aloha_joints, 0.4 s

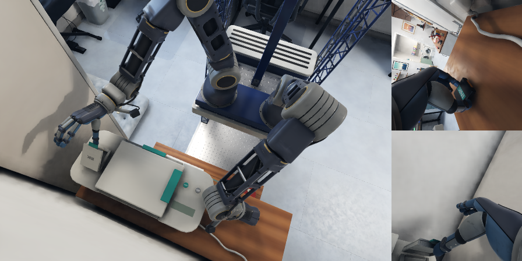R joints 59 16 20 127 145 58 -147, 681 -396 232, 85 0 -53, 50 -34 80, 81, tips 12 -11 103, 18 89 104, 3 90 105, -11 90 102. L joints 1 37 21 100 -45 77 126, 645 121 15, -24 1 -97, -3 -100 0, 23, tips 13 -14 105, 12 -63 106, 5 -37 62, -9 -34 55. Torso joints 703. Camera 773 -25 838, -38 -14 -91, -39 92 2
[0.013, 0.644, 0.363, 1.753, -0.787, 1.345, 2.198, 0.29, 0.013, -0.014, 0.105, 0.012, -0.063, 0.106, 0.005, -0.037, 0.062, -0.009, -0.034, 0.055, 1.031, 0.271, 0.341, 2.210, 2.539, 1.005, -2.564, 1.00, 0.012, -0.011, 0.103, 0.018, 0.089, 0.104, 0.003, 0.090, 0.105, -0.011, 0.090, 0.102, 0.703]

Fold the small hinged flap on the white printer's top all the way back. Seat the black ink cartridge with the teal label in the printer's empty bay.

[0.018, 0.565, 0.375, 1.755, -0.773, 1.385, 2.118, 0.09, 0.014, -0.031, 0.102, 0.015, -0.048, 0.102, 0.005, -0.037, 0.057, -0.009, -0.034, 0.051, 0.968, 0.287, 0.354, 2.080, 2.576, 0.882, -2.547, 1.00, 0.013, -0.010, 0.103, 0.018, 0.089, 0.104, 0.003, 0.090, 0.105, -0.011, 0.090, 0.102, 0.703]
